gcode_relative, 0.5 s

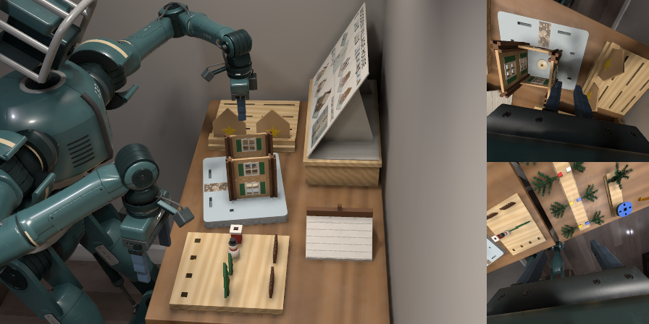R 423 -322 329, 0 0 -100, 0 -100 0, 84. L 358 361 200, 0 0 -100, -32 95 0, 24. Base. Camera 902 -1099 1202, -28 75 -60, 95 31 -6

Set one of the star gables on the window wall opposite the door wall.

T2 G91 G1 X-57.6 Y76.2 Z-11.1 A0.3 B0.0 C-5.4 S23.8
